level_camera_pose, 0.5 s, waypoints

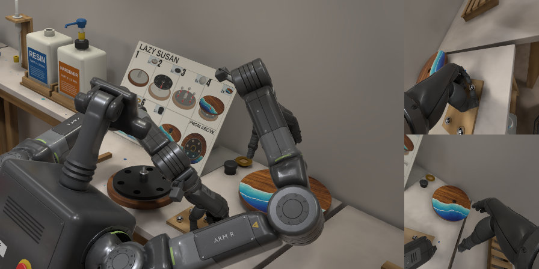R 200 646 1248, 0 100 0, 73 0 69, 96, tips 15 -12 123, 21 106 124, 4 106 125, -13 107 122, -28 104 102. L 82 882 1208, 0 100 0, -100 0 1, 10, tips 17 -29 106, 18 -65 108, 7 -44 74, -10 -40 66, -21 -39 59. Camera 890, 3 45 89, 100 -7 0
R550662562500600500573500569096t500500500i500500500m500500500r500500500l500500500 L521720552500600500400500501010t500500500i500500500m500500500r500500500l500500500

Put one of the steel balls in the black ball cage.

R550661562 L521721552500600500400500501003t501497500i500506500
